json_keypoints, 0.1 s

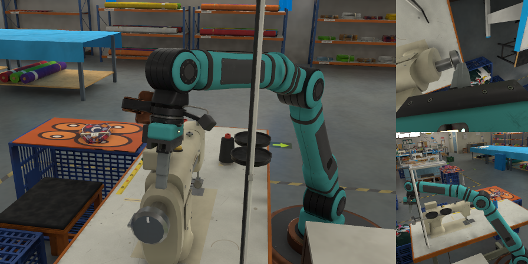R 932 206 282, 21 13 -97, 69 69 24, 0. Camera 1287 816 640, -55 -76 -33, -81 58 1
{"arm": {"points": [906.6, 190.0, 398.1, 924.7, 198.9, 279.4, 938.4, 212.6, 284.2]}}

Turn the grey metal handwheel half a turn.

{"arm": {"points": [903.3, 197.1, 384.0, 920.5, 204.6, 265.1, 934.4, 218.6, 269.7]}}
